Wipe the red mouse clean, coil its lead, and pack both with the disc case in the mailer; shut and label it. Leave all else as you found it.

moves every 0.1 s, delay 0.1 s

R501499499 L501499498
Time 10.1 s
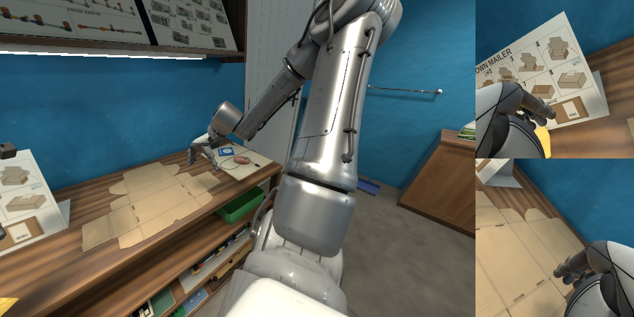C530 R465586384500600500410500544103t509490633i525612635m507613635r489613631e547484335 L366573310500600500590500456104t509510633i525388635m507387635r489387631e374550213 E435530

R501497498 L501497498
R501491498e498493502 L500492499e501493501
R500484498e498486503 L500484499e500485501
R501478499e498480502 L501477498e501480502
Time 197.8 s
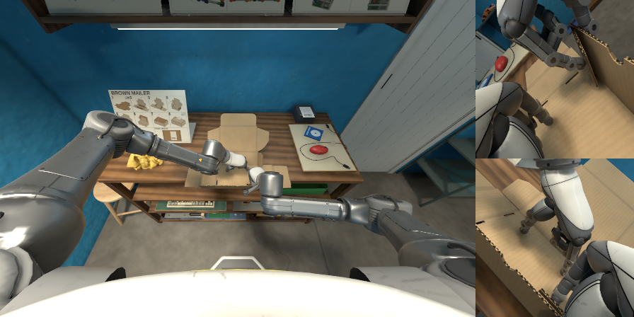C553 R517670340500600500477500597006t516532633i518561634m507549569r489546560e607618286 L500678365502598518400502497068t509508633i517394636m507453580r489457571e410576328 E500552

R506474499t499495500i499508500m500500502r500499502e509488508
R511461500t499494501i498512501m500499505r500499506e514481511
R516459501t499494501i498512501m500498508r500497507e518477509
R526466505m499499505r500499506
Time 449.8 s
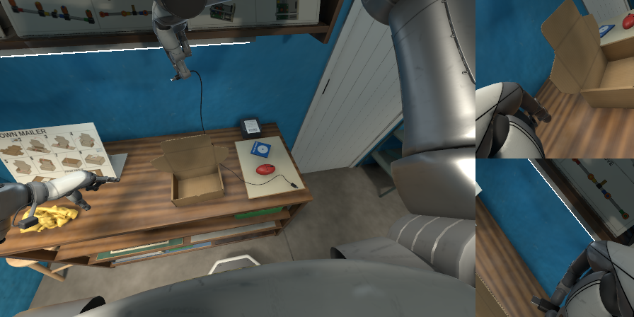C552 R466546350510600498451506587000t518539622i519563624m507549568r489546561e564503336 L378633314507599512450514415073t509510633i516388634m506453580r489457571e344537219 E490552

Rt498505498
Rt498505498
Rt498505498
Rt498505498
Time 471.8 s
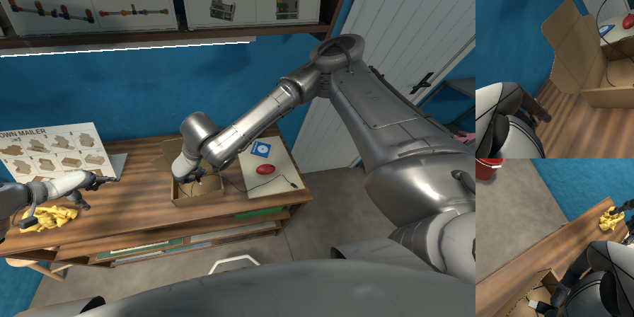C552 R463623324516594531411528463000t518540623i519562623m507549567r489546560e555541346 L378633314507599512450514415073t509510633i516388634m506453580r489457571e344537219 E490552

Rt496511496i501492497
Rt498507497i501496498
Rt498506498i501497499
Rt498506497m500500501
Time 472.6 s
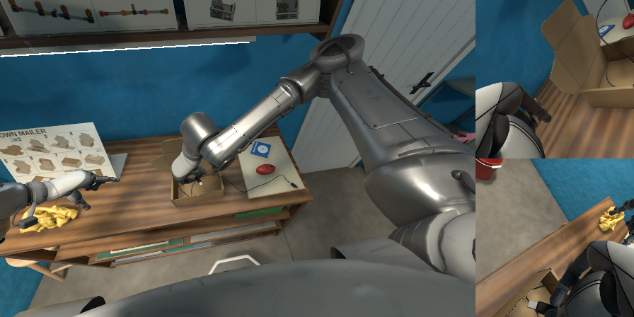C552 R463623324516594531411528463000t518540622i520562623m507549568r489546561e555541346 L378633314507599512450514415073t509510633i516388634m506453580r489457571e344537219 E490552

Rt498505498
Rt498505498
Rt498505498
Rt498505498
Rt498505498
Rt498505498
Rt498505498
Rt498505498
Rt498505498
Rt498505498
Rt498505498
Rt498505498
Rt498505498
Rt498505498
Rt498505498
Rt498505498
Rt499505498
Rt499505498
Rt499505498
Rt499505498
Rt499505498
Rt499505498
Rt499505498
Rt499505498
Rt499505498
Rt499505498
Rt499505498
Rt499505498
Rt499505498
Rt499505498
Rt499505498
Rt499505498
Rt499505498
Rt499505498
Rt499505498
Rt499505498
Rt499505498
Rt499505498i500497499
Rt499505498
Rt499505498
Rt499506497i500496498
Rt499506498
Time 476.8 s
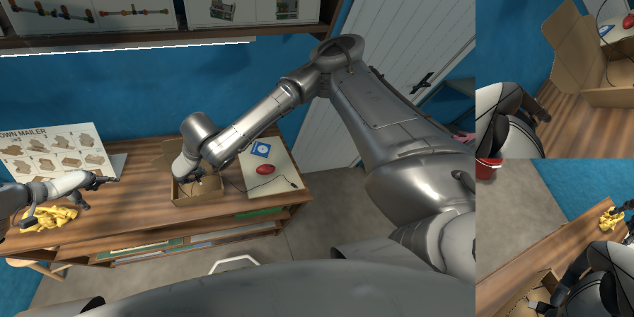C552 R463623324516594531411528463000t518540622i519563624m507549568r489546561e555541346 L378633314507599512450514415073t509510633i516388634m506453580r489457571e344537219 E490552

R502499499501498500500t499506498
R507498500502487499500t499506498i501495498
R512496501503476497500t499506498
R515495501503469497500t499507497
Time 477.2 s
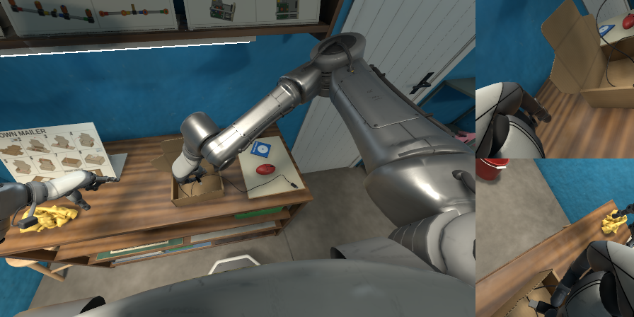C552 R464623324514593534415529456000t518541622i519563624m507549568r489546561e556539346 L378633314507599512450514415073t509510633i516388634m506453580r489457571e345537218 E490552

R517495502504466497500t499508497i501493497
R518495502505465497500t499509497i501492497r500500499
R518495502505464497500t500510496i502491496
R519495503505463498500t500511495i502490495m500500499
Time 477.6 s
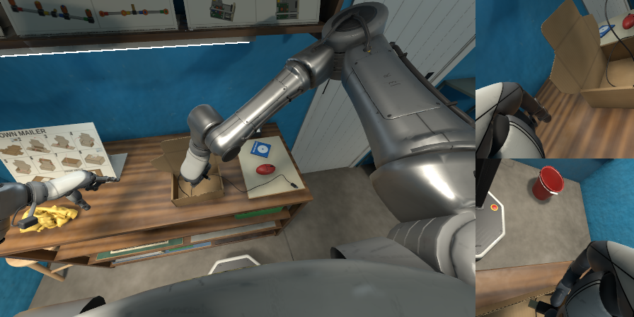C552 R470621325500590543446536424000t518541623i519563624m507549568r489546561e557528344 L378633314507599512450514415073t509510633i516388634m506453580r489457571e344537219 E490552

R519496504504463498500t500512494i502489494
R520497506503463497500t500512495
R519498508501463497500t500512495
R519499509501463496500t500512495e505500500
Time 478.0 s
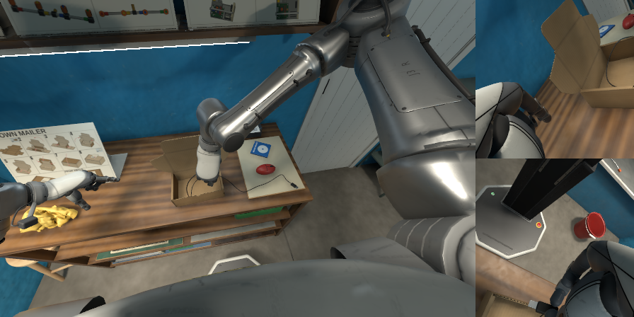C552 R476619327478588543494542410000t518541622i519563624m507549567r489546560e561522343 L378633314507599512450514415073t509510633i516388634m506453580r489457571e344537219 E490552

R519499510501463496500t500512495e502500500
R518499510501464496500t500512495e501501500
R517500510502465495500t500512495e499503501
R515502513504467494500t500512495e494501501
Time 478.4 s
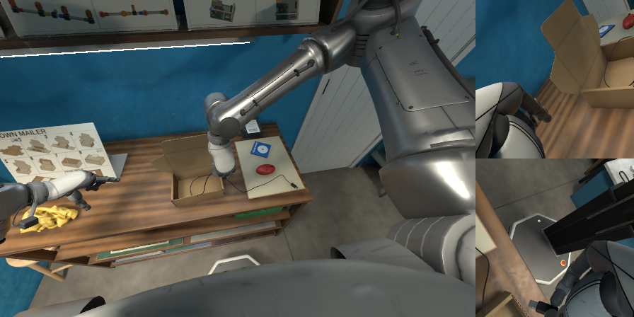C552 R483619331462589527544543421000t518541623i519562624m507549567r489546560e564522342 L378633314507599512450514415073t509510633i516388634m506453580r489457571e344537218 E490552

R513503515505469492500t500512495e487499501
R511504515508472491500t500513495e483497500
R510505515510474491500t500513495e482496500
R509506515510476492500t500513495e485497500
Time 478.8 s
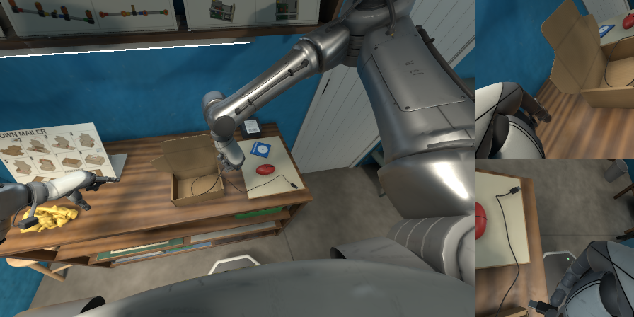C552 R488621337461591515578541452000t518541623i519562624m507549567r489546560e561521342 L377633314507599512450514415073t509510633i516388634m506453580r489457571e344537218 E490552

R508505514510478494500t500512494e489498500
R506503508507486497500t500512494e494500500
Rt500512494e496500500
Rt500513495
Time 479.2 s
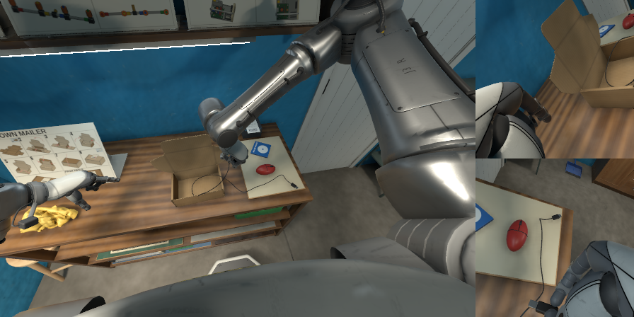C552 R491623342465592514591538483000t518541623i519562624m507549567r489546560e557520342 L378633314507599512450514415073t509510633i516388634m506453580r489457571e345537219 E490552

Rt500513495
Rt500513495
Rt500513494
Rt500513494
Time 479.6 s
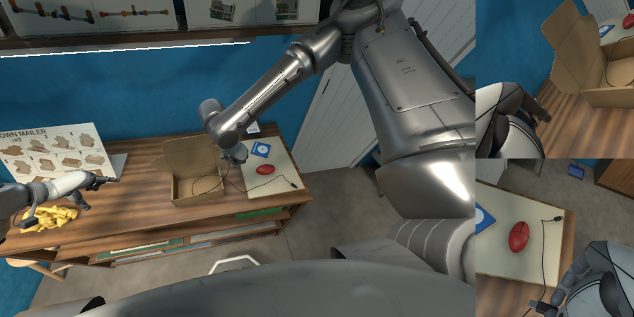C552 R492623342465592515591537483000t518541623i519562624m507549567r489546560e557520342 L378633314507599512450514415073t509510633i516388634m506453580r489457571e344537219 E490552

Rt500513494
Rt500513494
Rt500513494i502489495
Rt500513494
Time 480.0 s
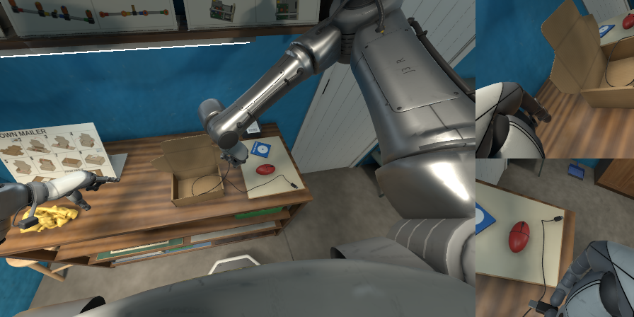C552 R492623342465592515591537483000t518541623i519563624m507549567r489546560e557520342 L378633314507599512450514415073t509510633i516388634m506453580r489457571e344537219 E490552

Rt500512494
Rt500512494
Rt500512494
Rt500512494
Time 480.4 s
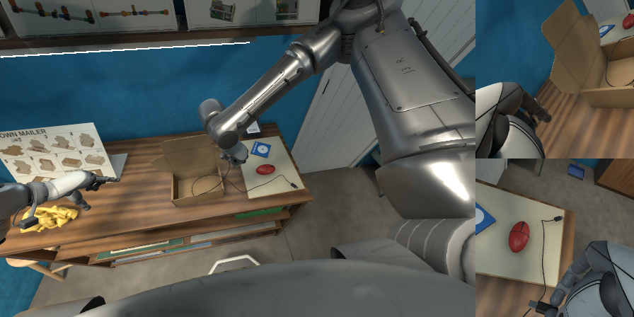C552 R492623342465592515591537483000t518541622i519563624m507549567r489546560e557520342 L378633314507599512450514415073t509510633i516388634m506453580r489457571e344537219 E490552

Rt500512495
Rt500512495
Rt500512495
Rt500512495
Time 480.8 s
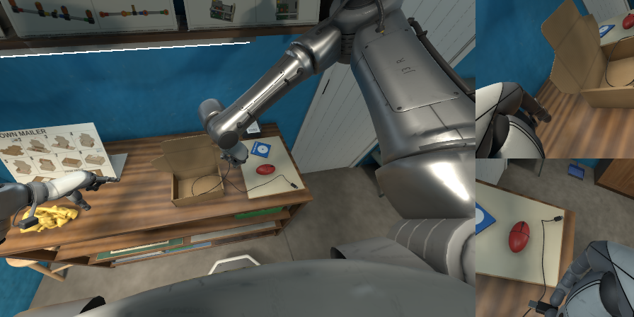C552 R492623342465592515591537483000t518541622i519563624m507549567r489546560e557520342 L378633314507599512450514415073t509510633i516388634m506453580r489457571e344537219 E490552

Rt500512495
Rt500512495
Rt500512495
Rt500512495
Rt500512495
Rt500512495
Rt500512495i502488494
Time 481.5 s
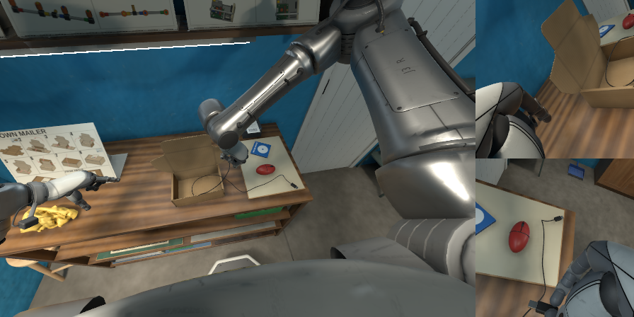C552 R492623342465592515591537483000t518541622i519563624m507549567r489546560e557520342 L378633314507599512450514415073t509510633i516388634m506453580r489457571e344537219 E490552

Rt499512495
Rt500512495
Rt500512495
Rt500512495
R499499501501498500500t499512495
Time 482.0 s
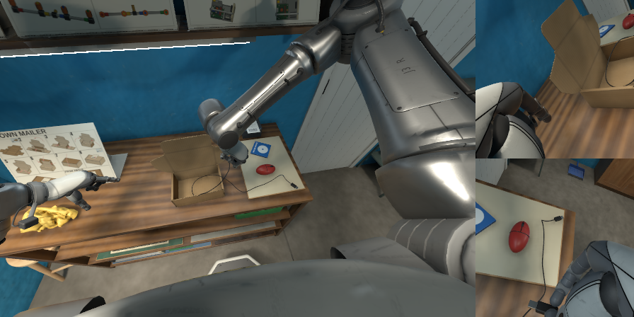C552 R492623342465592515591537483000t518541623i519563624m507549567r489546560e557520342 L378633314507599512450514415073t509510633i516388634m506453580r489457571e344537219 E490552

R491497507503494500500t499512495
R483496512504490500500t499512495
R479495514504488499500t499512495
R477496513505487499500t499512495
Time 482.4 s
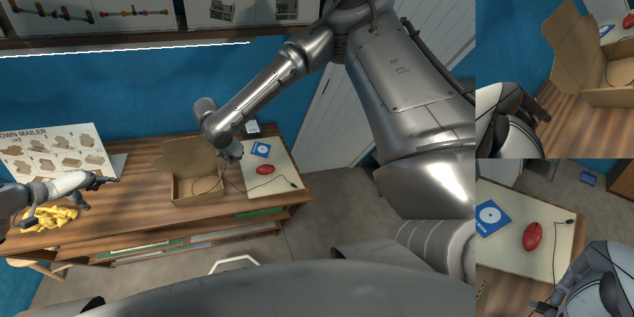C552 R486622346464592515593537494000t518541623i519563624m507549567r489546560e553520342 L377633314507599512450514415073t509510633i516388634m506453580r489457571e344537219 E490552

R475499509505487500500t499512495
R473502505505488500500t499512495
R472504501505489500500t499512495
R471506499504489500500t499512495
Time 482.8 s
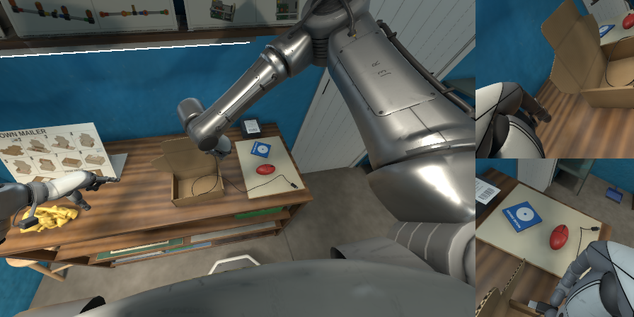C552 R475623350462592514592536514000t518541623i519562624m507549567r489546560e544521342 L378633314507599512450514415073t509510633i516388634m506453580r489457571e344537218 E490552

R471508497504490500500t499512495
R472510497504491500500t499512495e472510496
R475514498504491501500t499512495e474512496
R477518498504492501500t499512495
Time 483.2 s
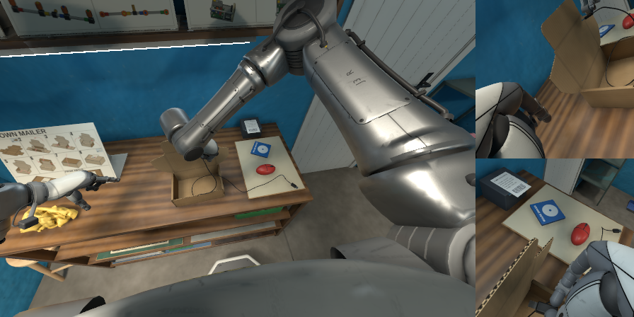C552 R462627350461591513589534529000t518541623i519562624m507549567r489546560e532525341 L378633314507599512450514415073t509510633i516388634m506453580r489457571e345537219 E490552

R480522497504493500500t499512495
R482524497504494500500t499512495
R484526497503494500500t499512494
R485527498503495500500t499512494
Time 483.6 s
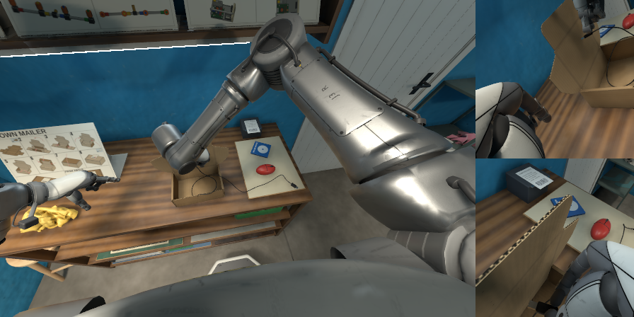C552 R453637349460591514586531540000t518541623i519562624m507549567r489546560e522532339 L378633314507599512450514415073t509510633i516388634m506453580r489457571e345537219 E490552

R487528498503495500500t499512495
R490529497503496500500t499512495
R492529497503497500500t499512495
R492530497503498500500t499512495
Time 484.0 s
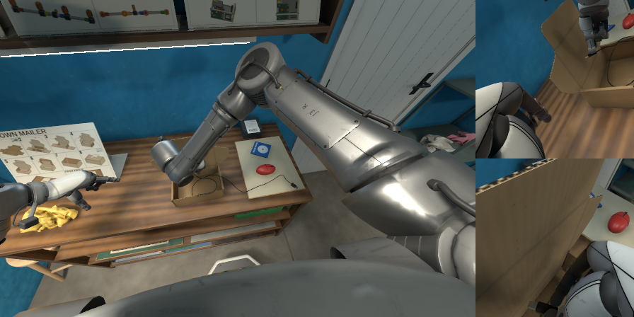C552 R447649349461591514583529547000t518541623i519562624m507549567r489546560e515543337 L378633314507599512450514415073t509510633i516388634m506453580r489457571e345537219 E490552

R493529497503498500500t499512495
R494528496502498500500t499512495
R495527495502499499500t499512495
R496526495t499512495
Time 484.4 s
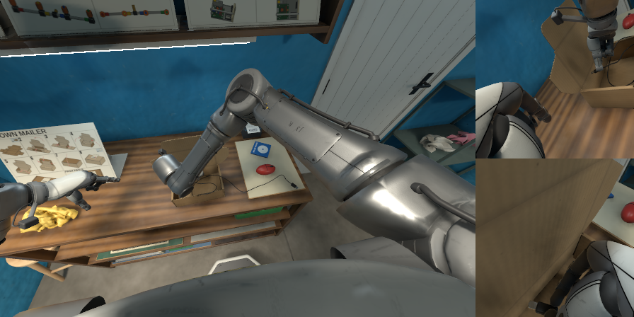C552 R443662348461591516582527551000t518541623i519562624m507549567r489546560e509553334 L378633314507599512450514415073t509510633i516388634m506453580r489457571e345537219 E490552

R496525495501500499500t499512495e493530491
R497521496501500499500t499512495e498532493
R499511497t499512495e501520496
Rt499512495
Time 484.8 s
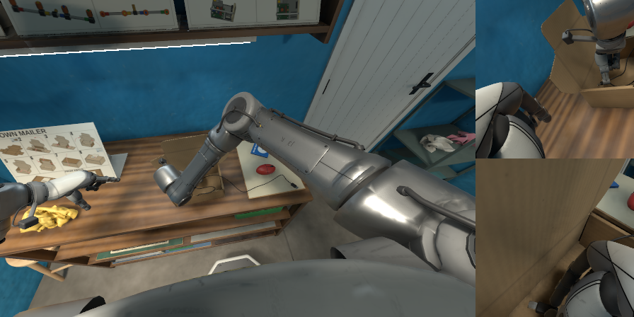C552 R441672347463591517583524551000t518541623i519562624m507549567r489546560e506565331 L378633314507599512450514415073t509510633i516388634m506453580r489457571e345537219 E490552

Rt499512495
Rt499512495
Rt499512495
Rt499512495
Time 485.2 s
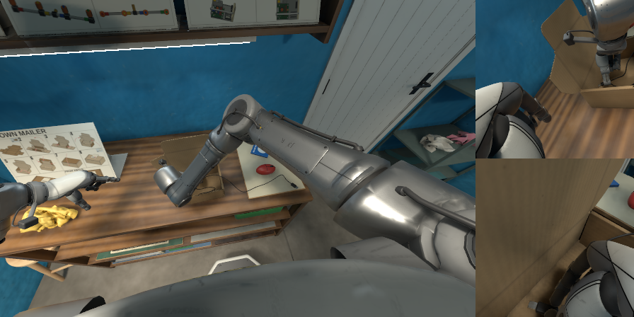C552 R441672347463591517583524551000t518541623i519562624m507549567r489546560e507566331 L378633314507599512450514415073t509510633i516388634m506453580r489457571e345537219 E490552

Rt499512495
Rt499512495
Rt499512495
Rt499512495
Rt499512495
Rt499512495
Rt499512495
Rt499512495
Rt499512495
Rt499512495
Rt499512495
Rt499512495
Rt499512495
Rt499512495
Rt499512495
Rt499512495
Rt499512495
Rt499512495
Rt499512495
Rt499512495
Rt499512495
Rt499512495
Rt499512495
Rt499512495
Rt499512495
Rt499512495
Rt499512495
Rt499512495
Rt499512495
Rt499512495
Rt499512495
Rt499512495
Rt499512495
Rt499512495
Rt499512495
Rt499512495
Rt499512495
Rt499512495
Rt499512495
Rt499512495
Rt499512495
Rt499512495
Rt499512495
Rt499512495
Rt499512495
Rt499512495
Rt499512495
Rt499512495
Rt499512495
Rt499512495
Rt499512495
Rt499512495
Rt499512495
Rt499512495
Rt499512495
Rt499512495
Rt499512495
Rt499512495
Rt499512495
Rt499512495
Rt499512495
Rt499512495
Rt499512495
Rt499512495
Rt499512495
Rt499512495
Rt499512495
Rt499512495
Rt499512495i502489494
Rt500506498i501495498
Rt500499500i499500500
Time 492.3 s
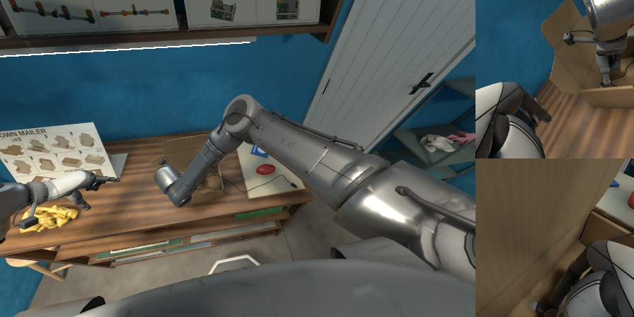C552 R441672347463591517583524551000t518541623i519562624m507549567r489546560e507566331 L378633314507599512450514415073t509510633i516388634m506453580r489457571e345537219 E490552

Ri500501500
hold
Rt500499500i500502500
Rt499495500i499504500m500499505r500498504
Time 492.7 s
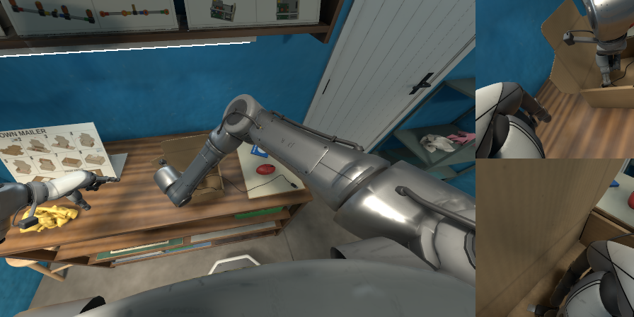C552 R441672347463591517583524551000t518540623i519563624m507549567r489546560e507566331 L378633314507599512450514415073t509510633i516388634m506453580r489457571e345537219 E490552

Rt499492500i499507500m500499506r500499506
Rt499490500i499509500m500500506r500499506
Ri499506500m500500507r500499506
Rm500500506r500499505
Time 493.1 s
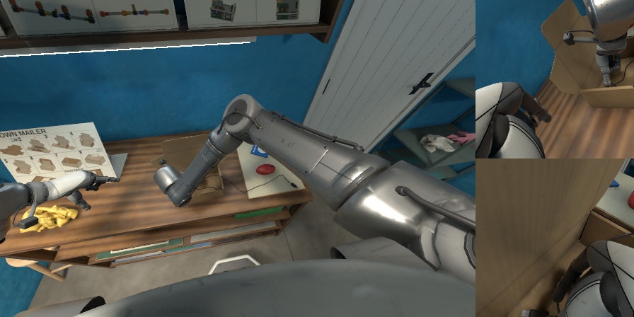C552 R441672347463591517583524551010t517533623i518570624m507548573r489545566e507566331 L378633314507599512450514415073t509510633i516388634m506453580r489457571e345537219 E490552

Rm500499505r500499504
hold
Rt500500499
hold
hold
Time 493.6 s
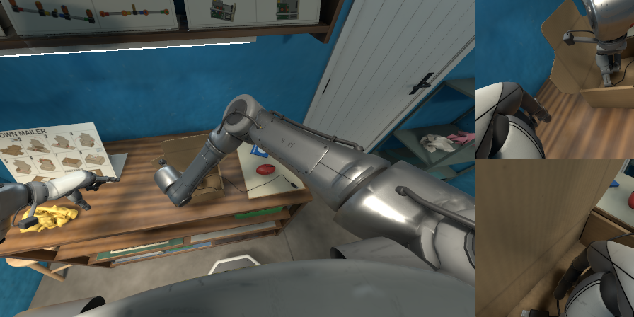C552 R441672347463591517583524551014t516529622i517573624m507547580r489544571e507566331 L378633314507599512450514415073t509510633i516388634m506453580r489457571e345537219 E490552

hold
R503483498e504494504
R505458497500501500500e511476511
R510442494497506501500
R516439490493513502500
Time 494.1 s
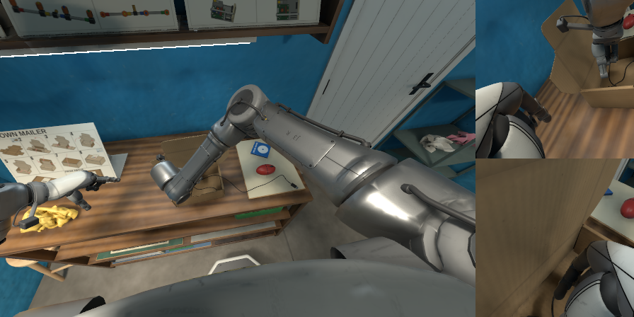C552 R442661346463591518583525549014t516529622i517573624m507547580r489544571e510562333 L378634314507599512450514415073t509510633i516388634m506453580r489457571e345537219 E490552

R523444485490520502500e526473515
R529453482487527502500
R535463481486533503500
R538470481486536504500
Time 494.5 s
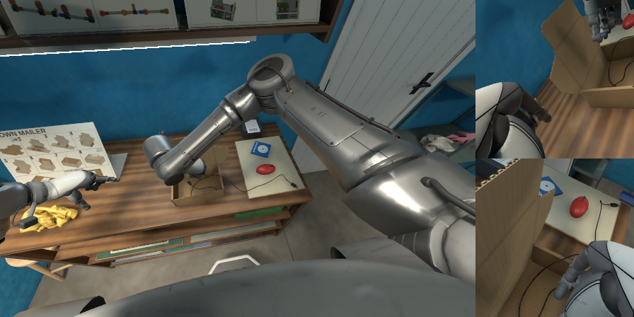C552 R452639339464592516593534515014t516529622i517573624m507547580r489544571e521548340 L378633314507599512450514415073t509510633i516388634m506453580r489457571e345537219 E490552

R541475482487537505500
R543478485488539506500
R544482491490540505500
R544485498491541503500e553495504
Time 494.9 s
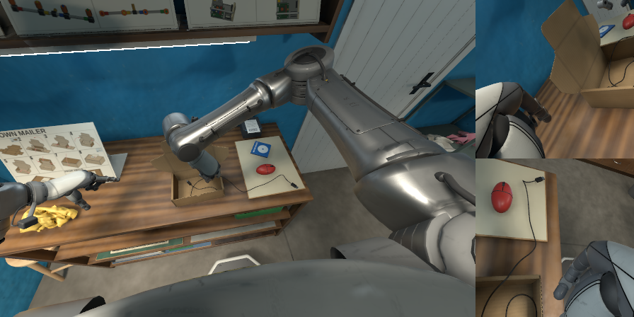C552 R469629333465592520582540459014t516529622i517573624m507547580r489544571e542545345 L378633314507599512450514415073t509510633i516388634m506453580r489457571e345537219 E490552

R544488502492541502500e554495501
R544489505493542503500e558496497
R545491507493542503500e561497493
R546492507493541504500e564498487
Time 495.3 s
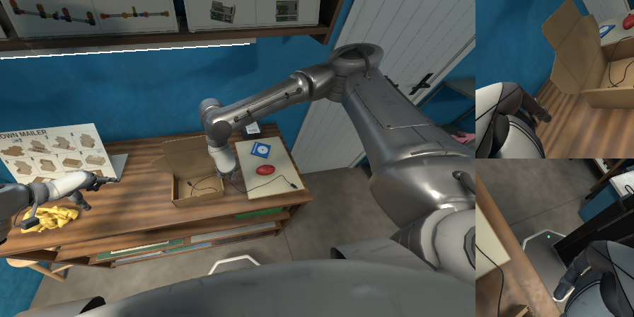C552 R488625335476593529540537416014t516529622i517573624m507547580r489544571e566543345 L378634314507599512450514415073t509510633i516388634m506453580r489457571e344537219 E490552

R546490509495541504500
R547493510495541503500
R547494512495540503500
R548499513495539502500
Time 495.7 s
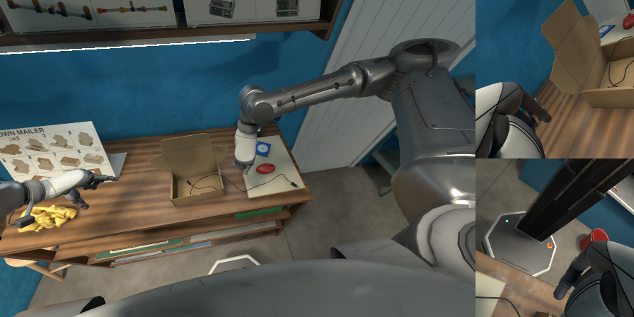C552 R508619339490594533482531406014t516529622i517573624m507547580r489544571e593540338 L377631314507599512450514415073t509510633i516388634m506453580r489457571e344535218 E490552

R550501515494538501500e551493469
R550501517494538502500e546493467
R550502517495537502500e541493466
R551503516495537503500e539493463
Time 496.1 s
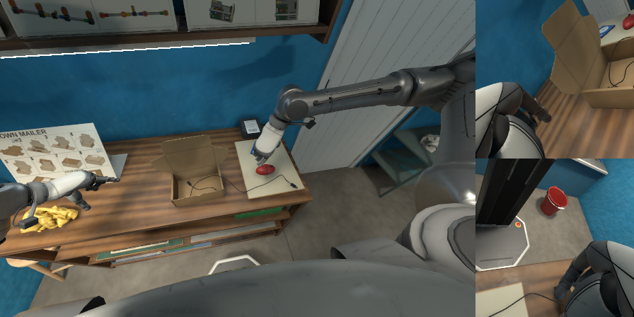C552 R529622346505597526433522429014t516529622i517573624m507547580r489544571e615539324 L377634314507599512450514415073t509510633i516388634m506453580r489457571e344537219 E490552

R552501516495537504500
R552501516496537504500
R552501516497537504500
R552502516497537504500
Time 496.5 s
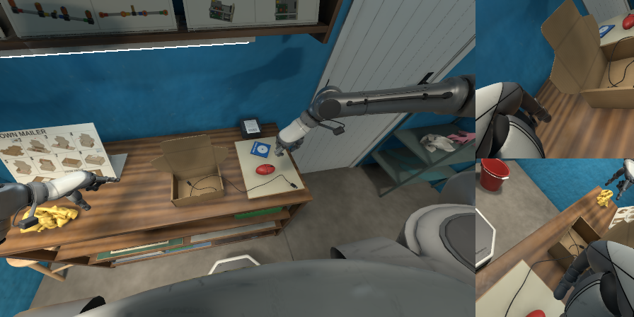C552 R551623352511598514404514475014t516529622i517573624m507547580r489544571e631536307 L377633314507599512450514415073t509510633i516388634m506453580r489457571e344537219 E490552

R553503514498537504500
R554504512499536504500
R555504510500536503500
R555505510500536503500
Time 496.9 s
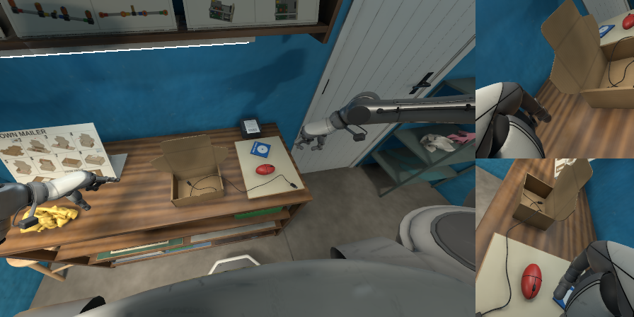C552 R574624358509599505404508528014t516529622i517573624m507547580r489544571e640532291 L377633314507599512450514415073t509510633i516388634m506453580r489457571e344537219 E490552

R555506509500536503500
R555506509500536503500
R554506508501535502500
R553506508501534502500
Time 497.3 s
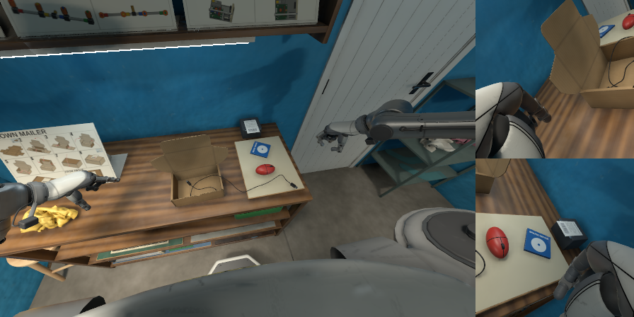C552 R597627362506600499433504574014t516529622i517573624m507547580r489544571e644529279 L377633314507599512450514415073t509510633i516388634m506453580r489457571e344537219 E490552

R551506507502533502500
R549505507502532502500
R547505506502531502500
R546505507502530501500
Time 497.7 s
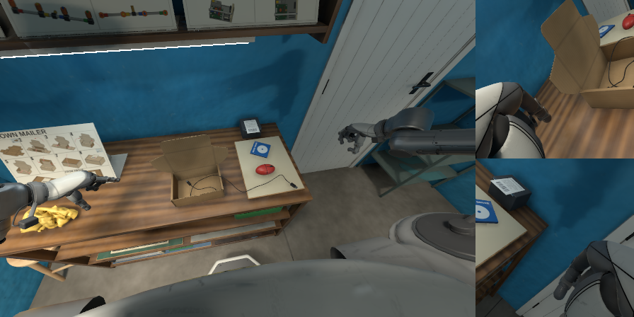C552 R619629365501600498475502597014t516529622i517573624m507547580r489544571e646529272 L377633314507599512450514415073t509510633i516388634m506453580r489457571e343537219 E490552

R533504505502522501500
R514502502502510500500
R502500500
hold
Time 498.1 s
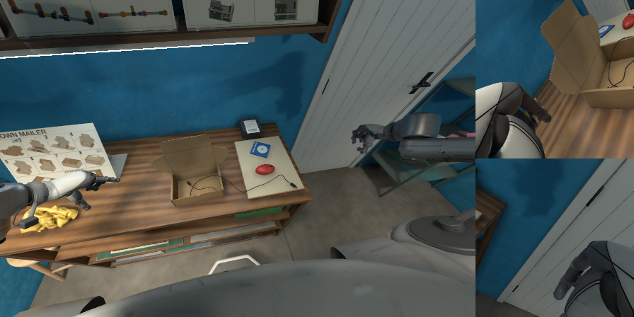C552 R630631367500600500501500600014t516529622i517573624m507547580r489544571e646530271 L377633314507599512450514415073t509510633i516388634m506453580r489457571e343537219 E490552

hold
hold
hold
R499500499
hold
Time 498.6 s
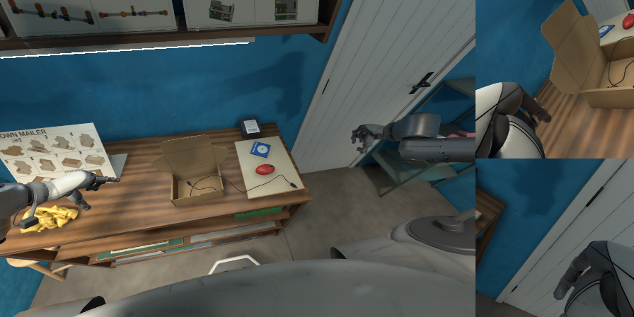C552 R630631367500600501501499600014t516529622i517573624m507547580r489544571e646530271 L377633314507599512450514415073t509510633i516388634m506453580r489457571e343537219 E490552

hold
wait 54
R500496498 L500496498
R500489498e499489502 L500490498e500490501
R500481499e499481503 L500482498e500482501
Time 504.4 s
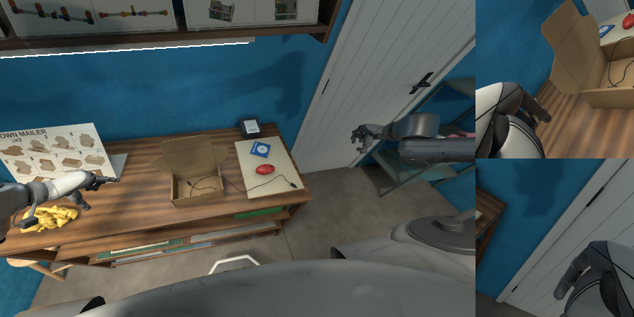C552 R629630367500600501500499600014t516529622i517573624m507547580r489544571e646530271 L377633314507599512450514415073t509510633i516388634m506453580r489457571e344537219 E490552

R500474500e499477502 L500475498e500477501
R500474498e500478500 L500473498e500476500
R500474499e500478500 L500474498e500476501
R500477499e500479502 L500477498e500478501
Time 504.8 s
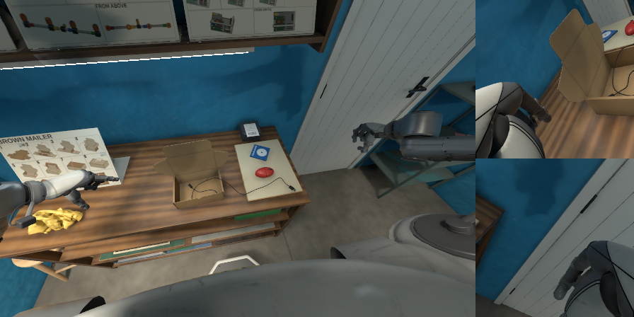C552 R630629367500600501501499600014t516529622i517573624m507547580r489544571e646528271 L377632314507599512450514415073t509510633i516388634m506453580r489457571e344536219 E490552

R499478499e500479502 L500478499e500480501
R499482499e500481503 L500482499e499483501
R500489498e500488504 L500489498e499490501
hold
